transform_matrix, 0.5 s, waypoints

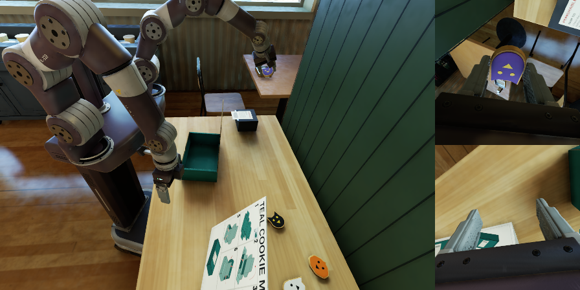R 315 -186 970, 0 -1 -100, 0 100 -1, 84. L 541 475 1123, 28 49 -83, -90 -18 -40, 52. Base. Camera 543 -530 1545, -16 70 -69, 97 26 3
right matrix: -1.000 -0.001 -0.002 0.315 -0.001 1.000 -0.007 -0.186 0.002 -0.007 -1.000 0.970; gripper: 0.084
left matrix: 0.346 -0.897 0.276 0.541 -0.855 -0.180 0.486 0.475 -0.386 -0.404 -0.829 1.123; gripper: 0.052
base: 0.000 0.000 0.000

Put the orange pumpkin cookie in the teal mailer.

left matrix: 0.346 -0.897 0.276 0.541 -0.855 -0.180 0.487 0.475 -0.387 -0.404 -0.829 1.123; gripper: 0.050
base: -0.001 -0.077 0.263
